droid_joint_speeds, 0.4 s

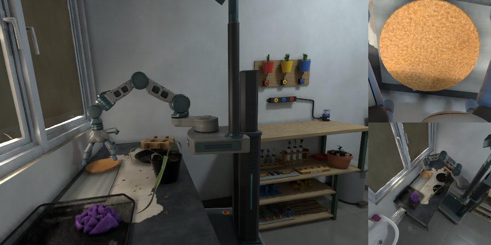R joints 19 -37 50 78 0 52 -46, 665 90 71, 0 0 -100, 44 90 0, 160, tips 0 -106 150, 107 0 149, 0 106 150, -106 0 150. Torso joints 581. Base. Camera 161 1067 424, 3 -98 -18, -100 -2 -5

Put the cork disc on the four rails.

[0.04, -0.05, 0.23, -0.06, 0.00, -0.17, 0.01, 0.00, 0.000, 0.000, 0.000, 0.000, 0.000, 0.000, 0.000, 0.002, 0.000, -0.002, 0.000, -0.002, 0.000, 0.000, 0.000, 0.000]
